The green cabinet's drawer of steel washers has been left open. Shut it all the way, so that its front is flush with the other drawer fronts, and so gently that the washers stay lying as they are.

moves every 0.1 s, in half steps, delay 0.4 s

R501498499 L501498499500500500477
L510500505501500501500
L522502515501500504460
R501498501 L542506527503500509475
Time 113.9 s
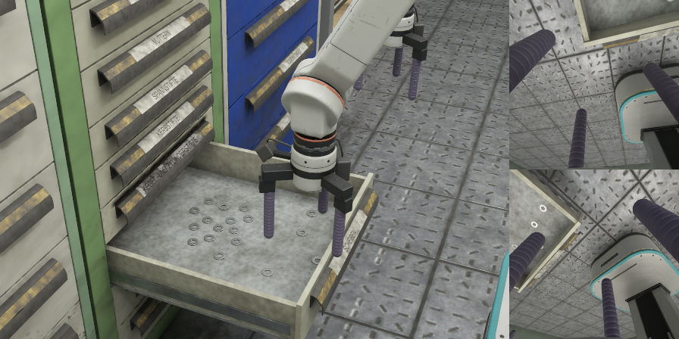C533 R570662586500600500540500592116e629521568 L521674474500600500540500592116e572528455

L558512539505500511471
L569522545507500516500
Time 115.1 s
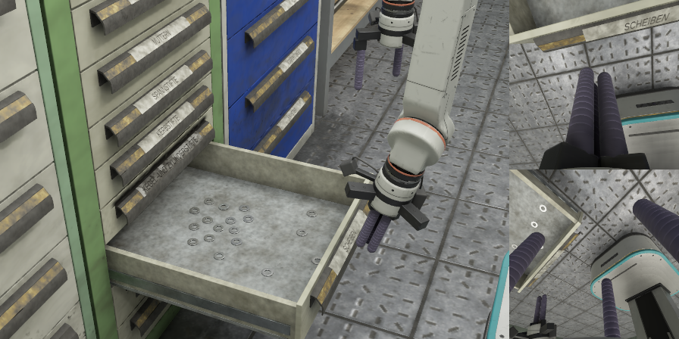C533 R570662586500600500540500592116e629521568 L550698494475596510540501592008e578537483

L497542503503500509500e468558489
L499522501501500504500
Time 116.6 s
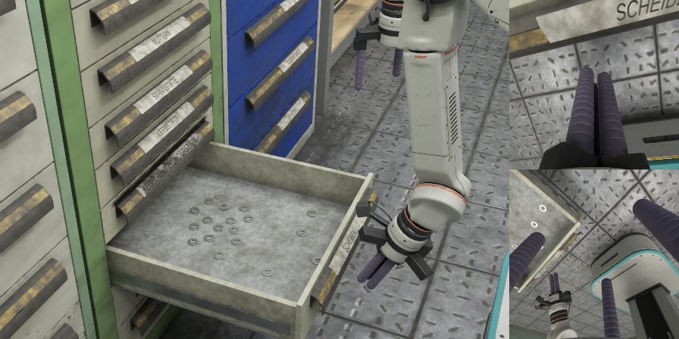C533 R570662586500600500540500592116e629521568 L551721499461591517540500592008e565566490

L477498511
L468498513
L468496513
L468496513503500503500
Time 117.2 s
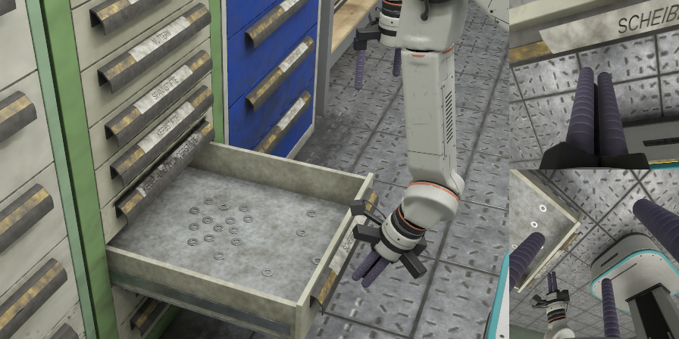C533 R570662586500600500540500592116e629521568 L548721500461591517540500592008e565566489

L437498526504498510500
L424498533505500511500
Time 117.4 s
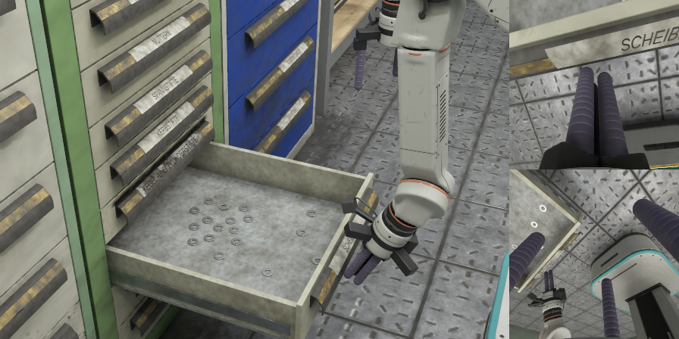C533 R570662586500600500540500592116e629521568 L545721502462591517540500591008e565565489

L415496536507500513500
L408496540507500513500
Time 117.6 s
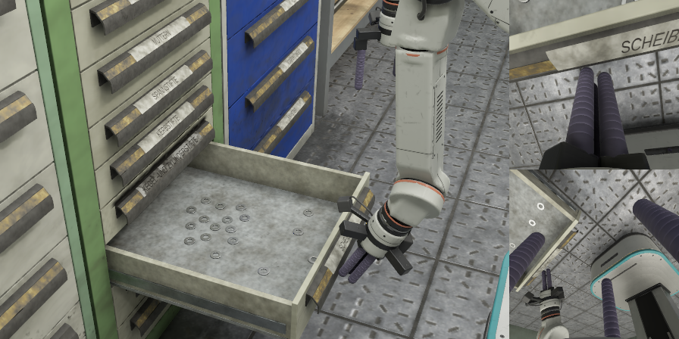C533 R570662586500600500540500592116e629521568 L542721503460590518540500591008e564566488

L405496542505500514500
L404494541507498516500
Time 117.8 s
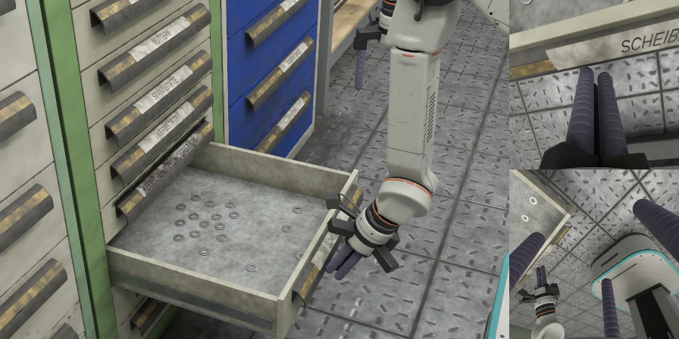C533 R570662586500600500540500592116e629521568 L535721506457588519540500592008e564567489

L405494542508498514500
L405494542508500514500
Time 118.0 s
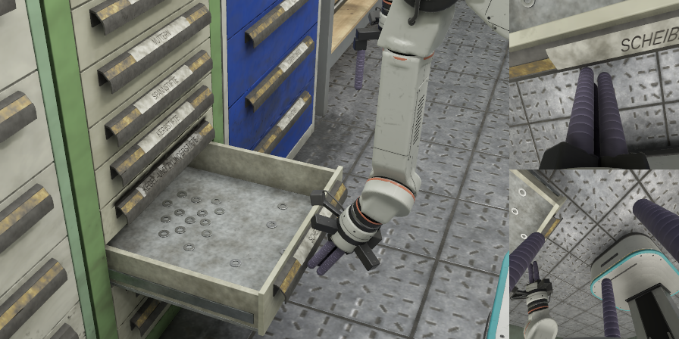C533 R570662586500600500540500592116e629521568 L526722510454586520541500591008e563568488

L404492541507500516500
L407492541507500516500
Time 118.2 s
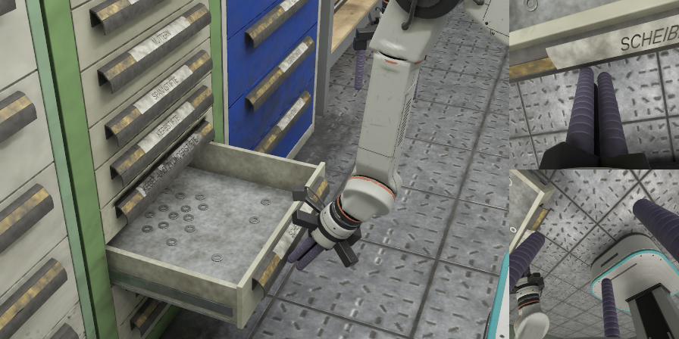C533 R570662586500600500540500592116e629521568 L516722514450584522541501591008e563571489

L407492541508498514500
L405492542508498514500
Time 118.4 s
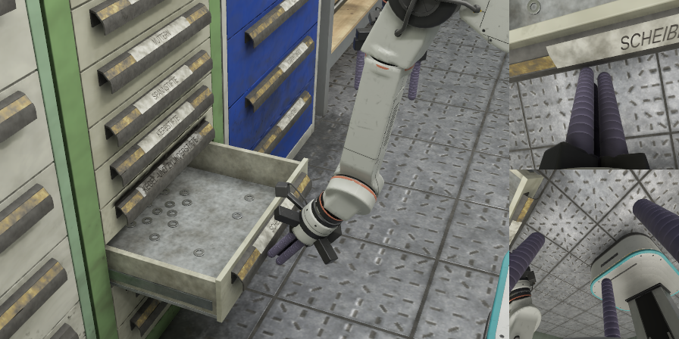C533 R570662586500600500540500592116e629521568 L506722518446581524540500592008e562574489

L407492541507500516500
L410492538505500514500
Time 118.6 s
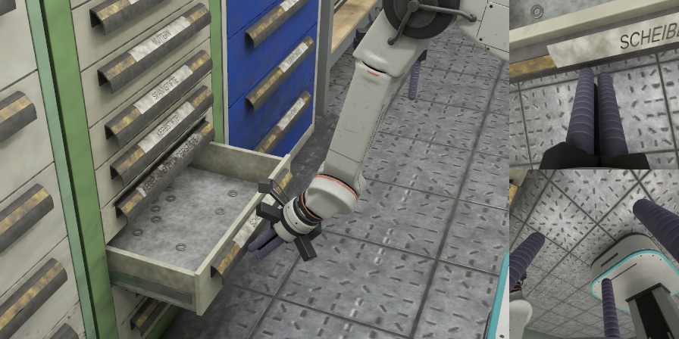C533 R570662586500600500540500592116e629521568 L497722523442578525541500591008e561578489

L415494536505500511500
L425494532505500511500
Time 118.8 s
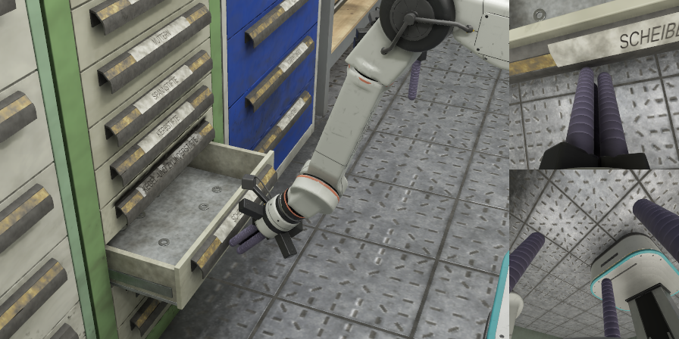C533 R570662586500600500540500592116e629521568 L487722527439574527540500592008e560583489

L438494528505500509500
L451496521503500506500
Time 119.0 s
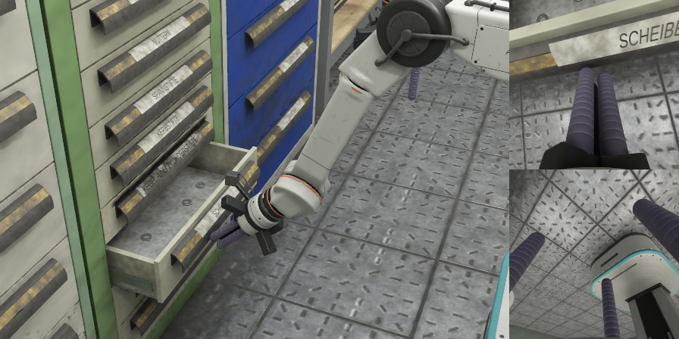C533 R570662586500600500540500592116e629521568 L477722531435570529540500592008e560589489

L461496517
L471496510
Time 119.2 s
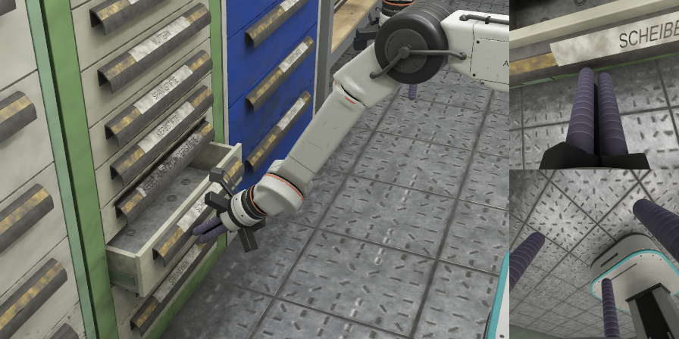C533 R570662586500600500540500592116e629521568 L468722535432567530540500592008e560596489

L480496508
L483496508
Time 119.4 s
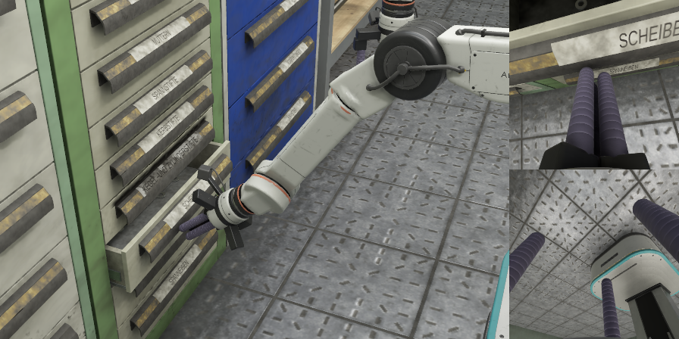C533 R570662586500600500540500592116e629521568 L461721538430565531540500592008e560602488

L487498507
L490500504
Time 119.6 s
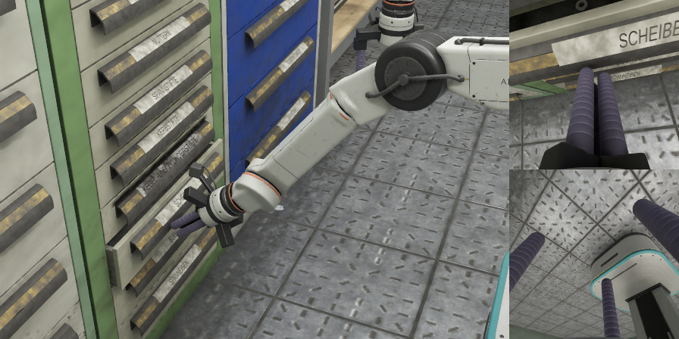C533 R570662586500600500540500592116e629521568 L457721540430564531540500592008e561607488

L491500503
L496498501
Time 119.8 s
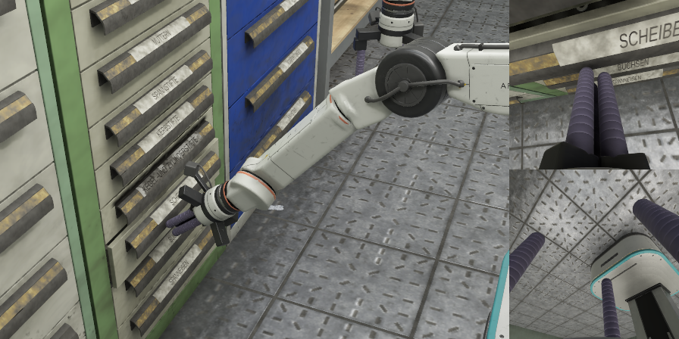C533 R570662586500600500540500592116e629521568 L455721541430564531540500592008e561610488

hold
hold
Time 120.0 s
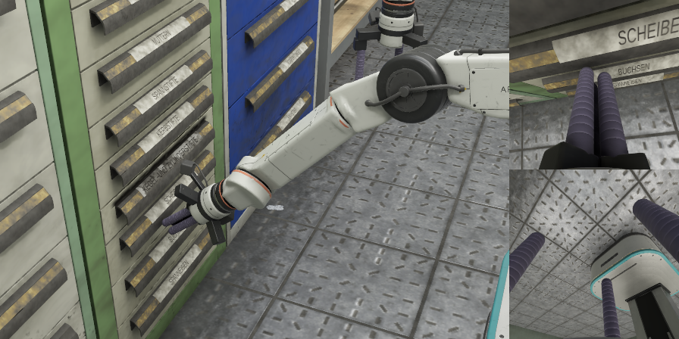C533 R570662586500600500540500592116e629521568 L453721542430564531540500592008e562612488

hold
L500496497
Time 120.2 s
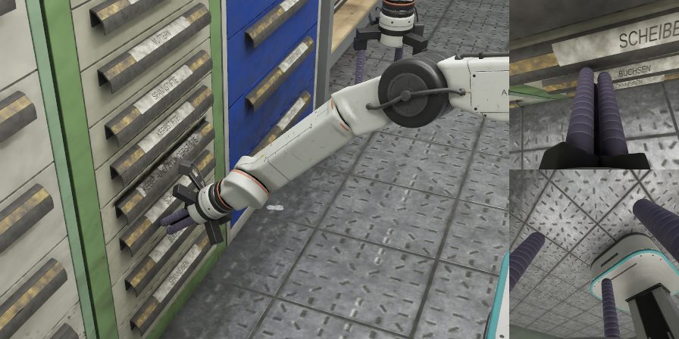C533 R570662586500600500540500592116e629521568 L453721542430564531540500592008e563615488

L514496489500500497500
L536494480497500494540
L553490472496500493540
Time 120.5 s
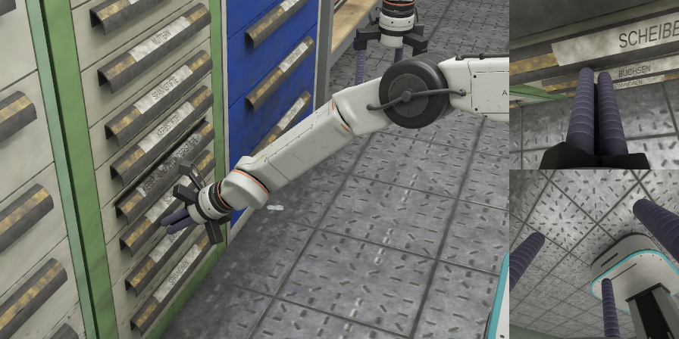C533 R570662586500600500540500592116e629521568 L453721542430564531540500592008e563615488

L560486471497500491540
L565484467496500490540
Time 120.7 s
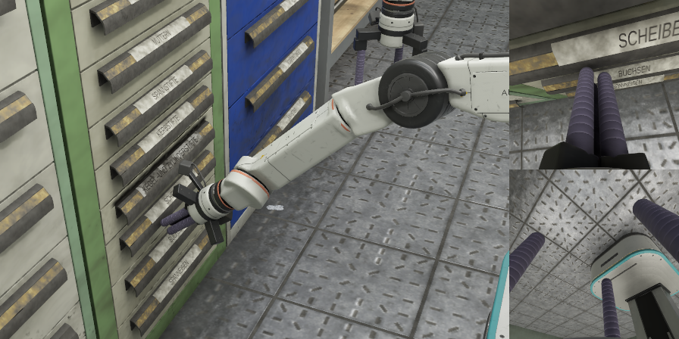C533 R570663586500600500540500592116e629521568 L453721542430564531540500592008e563615488

L571478461495500489540
L576468458493500487540
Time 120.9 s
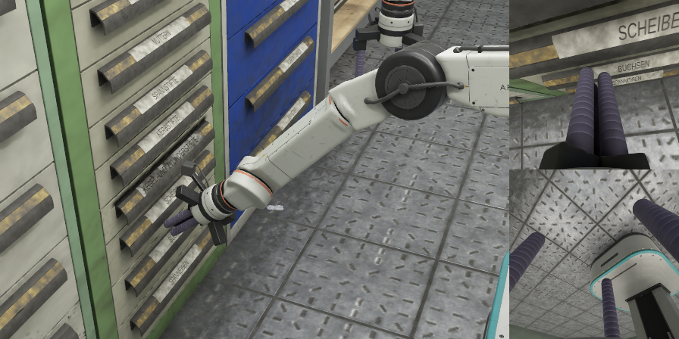C533 R570663587500600500540500592116e629521568 L456721540431566530540500592008e561609488

L576460456495500486540
L571460455495500486540
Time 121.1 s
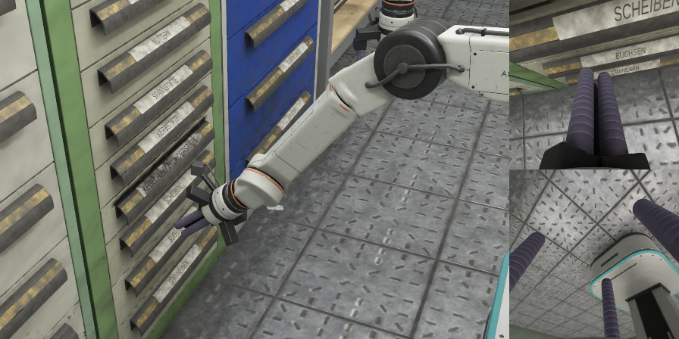C533 R570662586500600500540500592116e629521568 L462720537433568529540500592008e559600488

L555468465495500489540
L536478477496500493540
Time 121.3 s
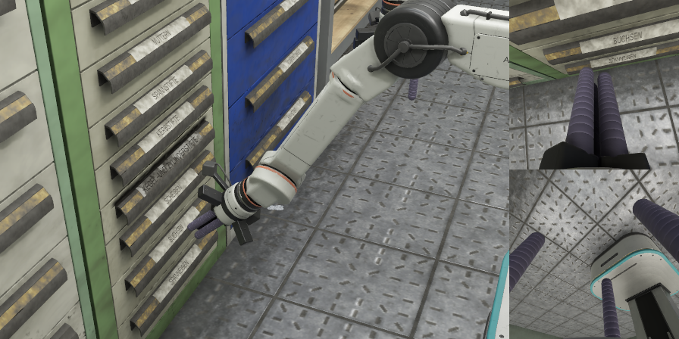C533 R570662586500600500540500592116e629521568 L470718533435571528540500592008e559591488

L517488489499500496540
L504494496499500499523
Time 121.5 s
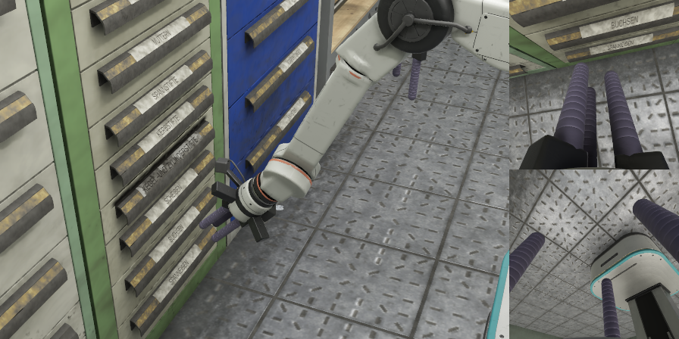C533 R570662586500600500540500592116e629521568 L478714528439575527540500592038e559580486

hold
hold
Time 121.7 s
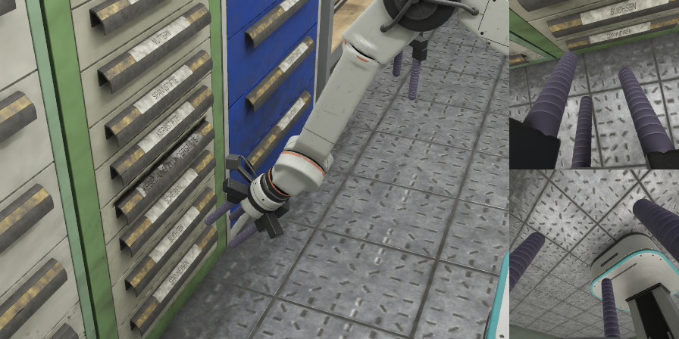C533 R570662586500600500540500592116e629521568 L484710524442577525540500592070e560573485

L501498499
hold
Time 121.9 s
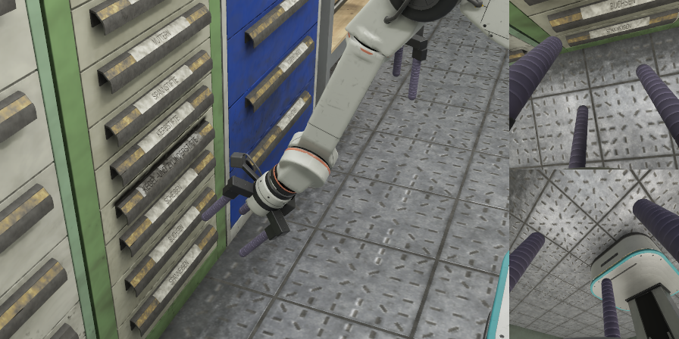C533 R570662586500600500540500592116e629521568 L486709523443578525540500592109e560570484

hold
hold
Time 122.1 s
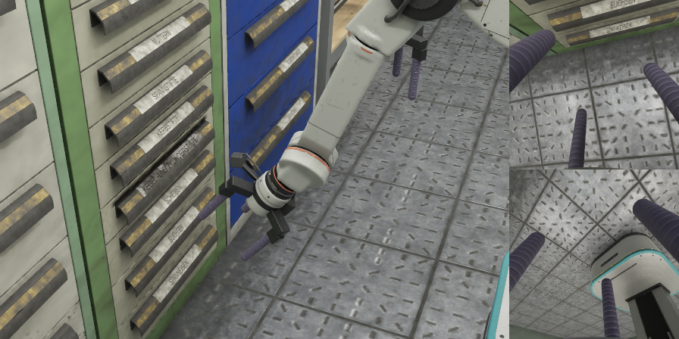C533 R570662586500600500540500592116e629521568 L486709523443579524540500592116e560570485

hold
hold
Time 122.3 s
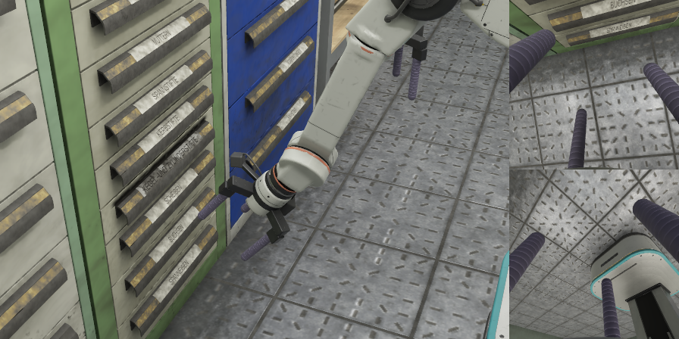C533 R570662586500600500540500592116e629521568 L486709523443579524540500592116e560570485

hold
hold
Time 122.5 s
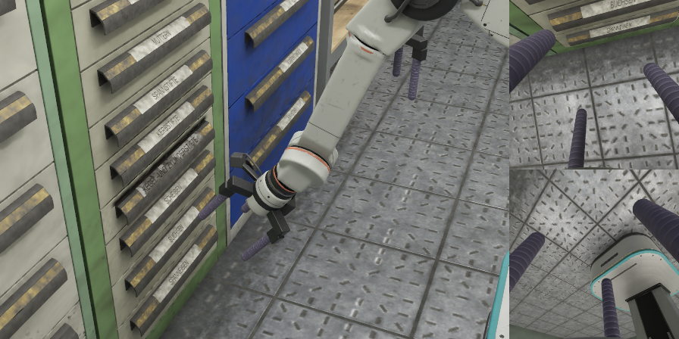C533 R570662586500600500540500592116e629521568 L486709523443579524540500592116e560570485

hold
hold
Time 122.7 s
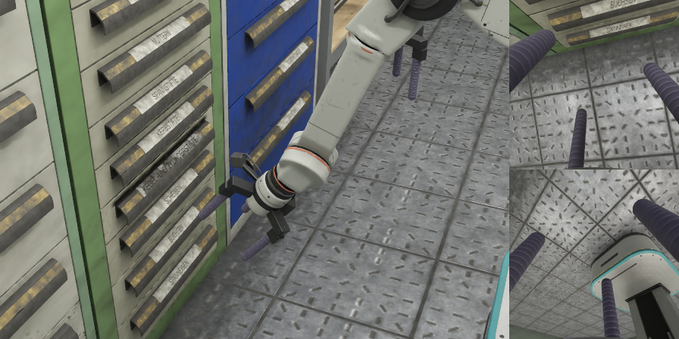C533 R570662586500600500540500592116e629521568 L486709523443579524540500592116e560570485

hold
hold
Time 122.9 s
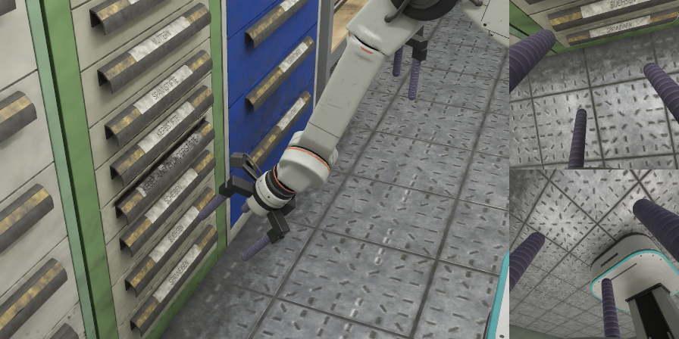C533 R570662586500600500540500592116e629521568 L486709523443579524540500592116e560570485

done
